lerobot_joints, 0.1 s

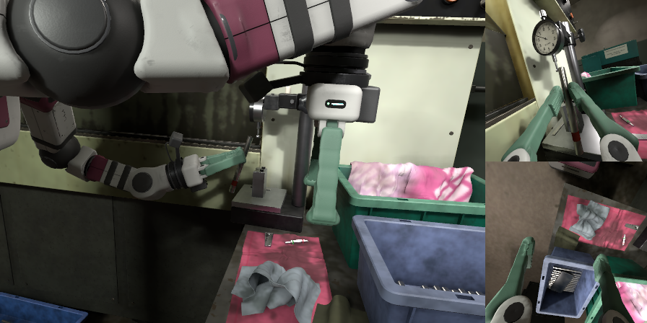R joints 87 -4 32 -164 112 -151, 533 52 197, 0 0 -100, 0 100 0, 100. L joints -26 35 105 -119 -35 -29, 387 384 143, 91 25 32, 26 -96 0, 10. Torso joints 569. Camera 494 -313 328, -13 95 -27, 99 15 5
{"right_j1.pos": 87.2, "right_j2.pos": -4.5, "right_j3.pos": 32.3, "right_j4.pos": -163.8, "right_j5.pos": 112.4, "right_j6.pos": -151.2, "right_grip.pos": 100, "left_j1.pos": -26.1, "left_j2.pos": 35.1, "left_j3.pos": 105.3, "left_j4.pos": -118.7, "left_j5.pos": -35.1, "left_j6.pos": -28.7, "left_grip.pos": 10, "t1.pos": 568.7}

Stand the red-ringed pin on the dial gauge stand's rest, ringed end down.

{"right_j1.pos": 87.1, "right_j2.pos": -4.5, "right_j3.pos": 32.5, "right_j4.pos": -163.9, "right_j5.pos": 112.5, "right_j6.pos": -151.2, "right_grip.pos": 100, "left_j1.pos": -26.1, "left_j2.pos": 34.6, "left_j3.pos": 104.2, "left_j4.pos": -118.7, "left_j5.pos": -37.2, "left_j6.pos": -28.5, "left_grip.pos": 6, "t1.pos": 568.8}
